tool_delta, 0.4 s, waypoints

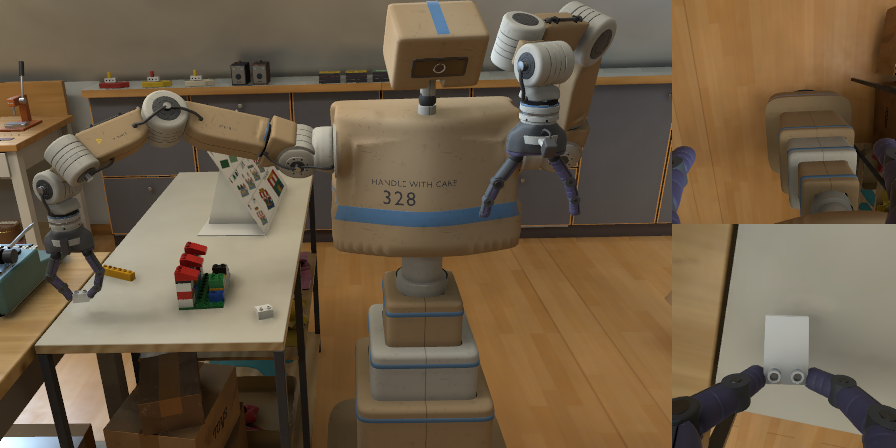R -549 599 1135, -1 100 -1, 98 1 18, 25, tips 0 -20 145, 0 22 146. L 313 373 966, 0 100 0, -100 0 2, 126, tips 0 75 146, 0 -74 147. Base. Camera 666, -1 38 93, 100 3 0

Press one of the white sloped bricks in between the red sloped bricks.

R499500491500501565486t500522491i500466484 L501500500 B500500500
